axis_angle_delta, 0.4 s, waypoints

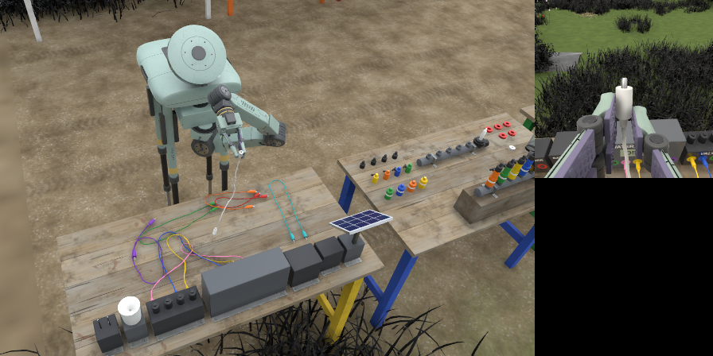R 677 -24 1337, 94 -5 -34, -5 -100 0, 14. Base. Camera 1762 -496 2399, -62 34 -71, 42 91 7

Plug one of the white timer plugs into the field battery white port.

position: -2.9 4.7 -14.2; rotation: -0.01 0.97 0.25 25.4; gripper: 0.0
base: 0.0 0.0 0.0
